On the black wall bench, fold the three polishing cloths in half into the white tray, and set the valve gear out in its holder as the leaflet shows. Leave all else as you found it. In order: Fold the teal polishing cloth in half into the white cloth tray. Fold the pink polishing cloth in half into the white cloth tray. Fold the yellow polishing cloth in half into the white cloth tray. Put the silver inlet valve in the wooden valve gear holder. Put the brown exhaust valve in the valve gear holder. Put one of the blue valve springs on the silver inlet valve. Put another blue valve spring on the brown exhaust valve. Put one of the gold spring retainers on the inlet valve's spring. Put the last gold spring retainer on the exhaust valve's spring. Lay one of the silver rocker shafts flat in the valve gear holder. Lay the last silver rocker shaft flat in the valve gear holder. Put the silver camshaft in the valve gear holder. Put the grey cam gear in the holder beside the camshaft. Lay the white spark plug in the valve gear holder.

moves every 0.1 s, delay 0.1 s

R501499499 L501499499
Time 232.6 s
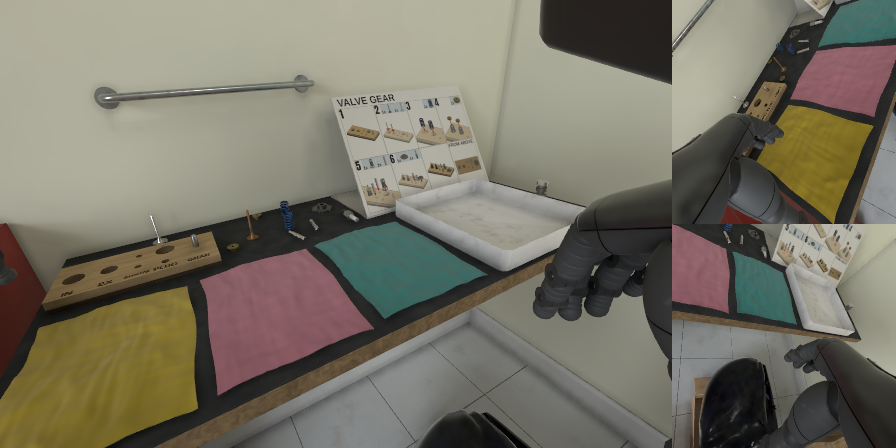C525 R533537280500600500515500599096t515488623i521606624m504606625r487607622l472604602e604511240 L422531293500600500485500401096t515512623i521394624m504394625r487393622l472396602e367535243 E509500

E491507
E468526
E436552
E402580
E375602
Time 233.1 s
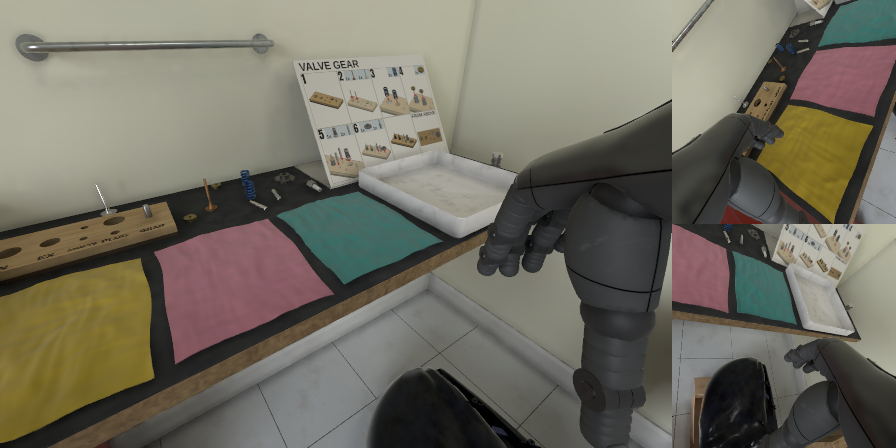C532 R525534286500600500501500600096t515488623i521606624m504606625r487607622l472604602e601509256 L414528282500600500499500400096t515512623i521394624m504394625r487393622l472396602e365532225 E500507

E359614
L501498499 E357616
E369606
E394586
E429558
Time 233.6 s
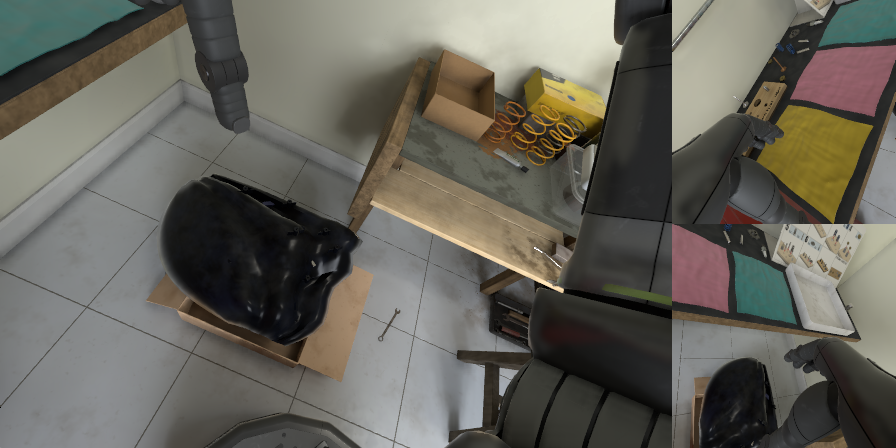C556 R480527296500600500439500579096t515488623i521606624m504606625r487607622l472604602e558501320 L394520224500600500562500421096t515512623i521394624m504394625r487393622l472396602e392525150 E459540

hold
hold
hold
hold
hold
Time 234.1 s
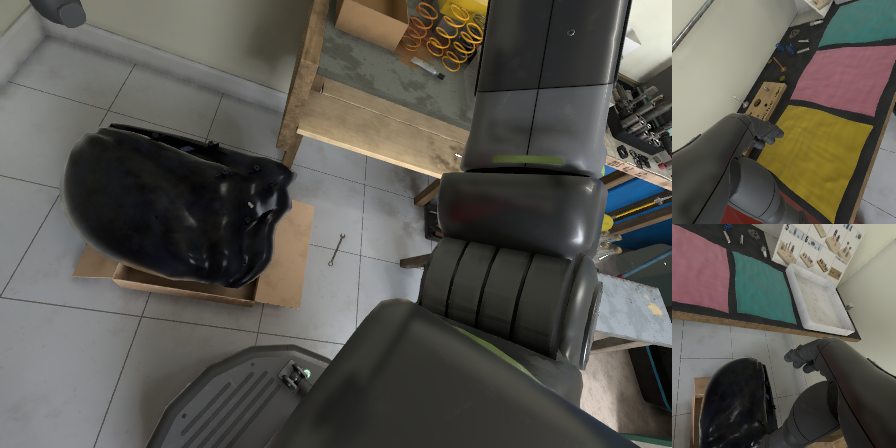C559 R467526294500600500425500566096t515488623i521606624m504606625r487607622l472604602e540500332 L397519208500600500575500434096t515512623i521394624m504394625r487393622l472396602e408524134 E448549

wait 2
E506500
E523500
E549500
E579500
E607500
E632500
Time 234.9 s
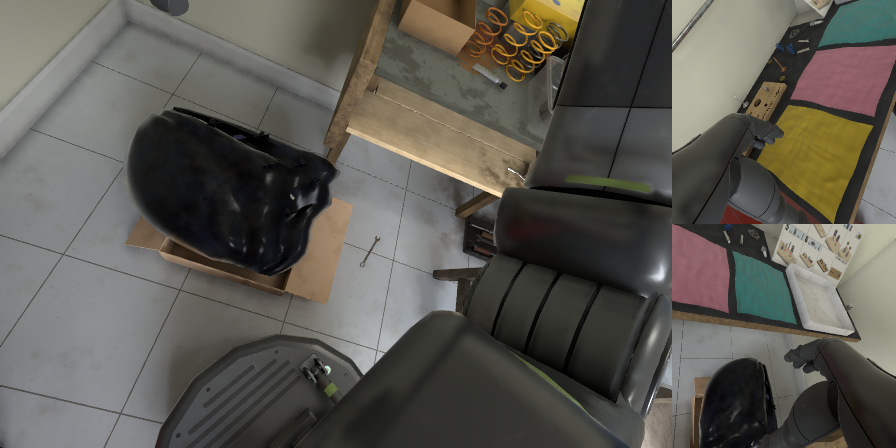C564 R481525300500600500441500581096t515488623i521606624m504606625r487607622l472604602e560499321 L394518230500600500559500419096t515512623i521394624m504394625r487393622l472396602e389523156 E461549

E651500
E664500
E671500
E672500
E664500
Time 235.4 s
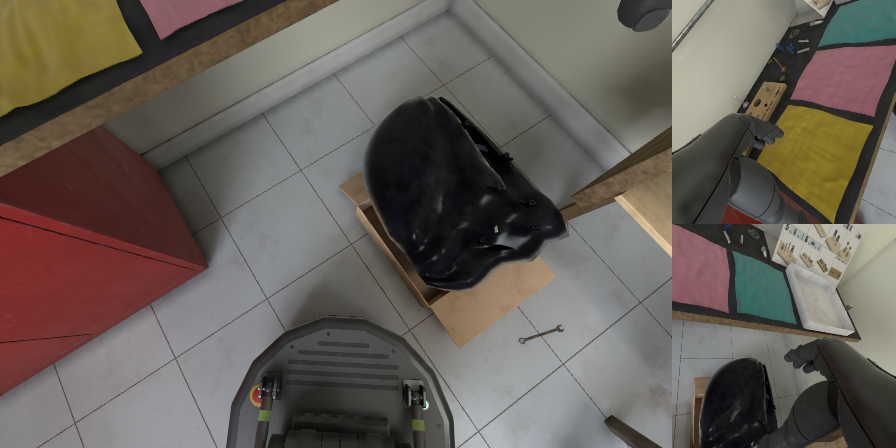C573 R533522292500600500513500599096t515488623i521606624m504606625r487607622l472604602e605497253 L422516303500600500487500401096t515512623i521394624m504394625r487393622l472396602e367520252 E508549

E651500
E631500
E607500
E578500
E547500
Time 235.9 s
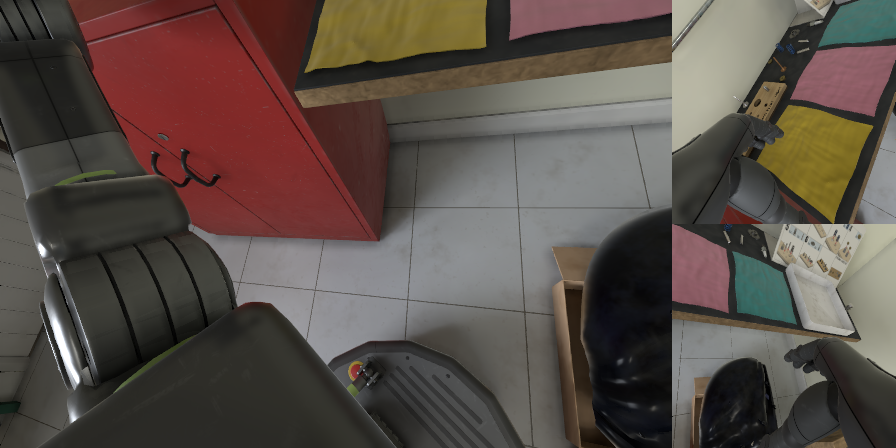C559 R564525255500600500574500567096t515488623i521606624m504606625r487607622l472604602e594499180 L486518335500600500426500432096t515512623i521394624m504394625r487393622l472396602e411523332 E550549

hold
hold
hold
hold
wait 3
R498494498 L499494498
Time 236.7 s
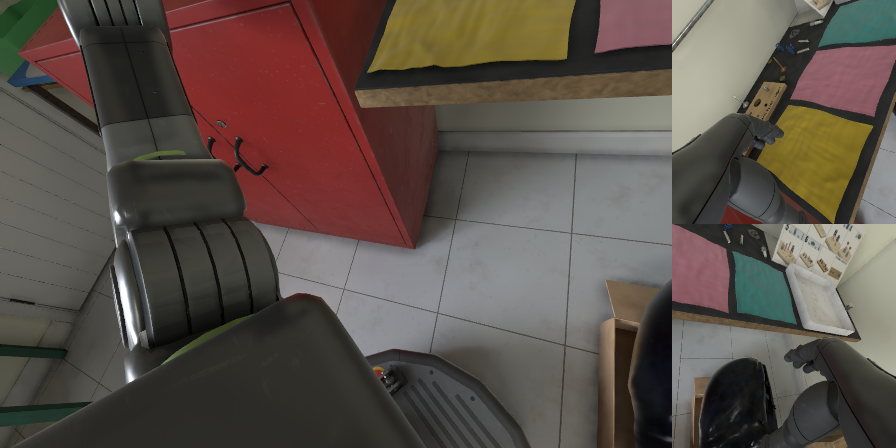C556 R566525247500600500582500558096t515488623i521606624m504606625r487607622l472604602e586500168 L498519336500600500419500442096t515512623i521394624m504394625r487393622l472396602e424523341 E557549

R497487497501500499500e502497505 L497487497501500499500e504493501
R497478497e502492506 L497478496e503486501
R497472497501500499500e500487505 L497472496501500499500e502479499
R498472497e499486505 L498471497e506478500
R500473498e498485503 L499472499e505478499
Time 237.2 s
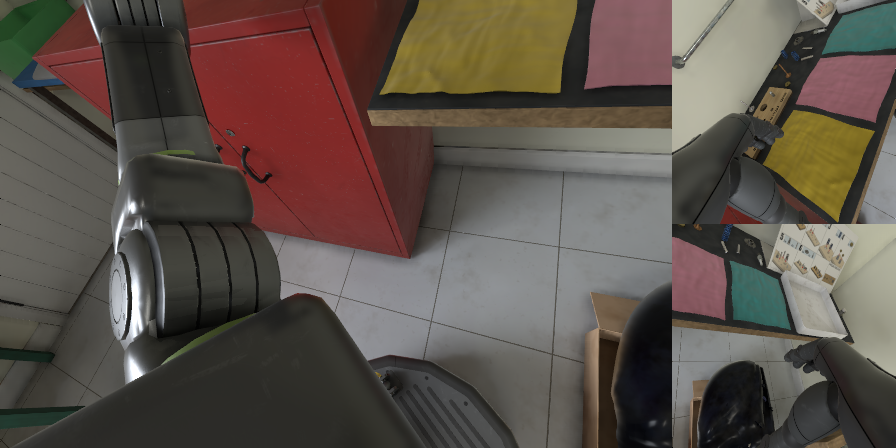C556 R570526249501600501582498557096t515488623i521606624m504606625r487607622l472604602e590506172 L503519338501600501418502443096t515512623i521394624m504394625r487393622l472396602e431528346 E557549

R501475499e496482500 L501475499e500477497
R500478499e496483499 L500477499e498478496
R500479499e496484499 L500479499e498479497
R500479499e496483499 L500478499e498479496
R500477499e495482499 L501476499e498477496
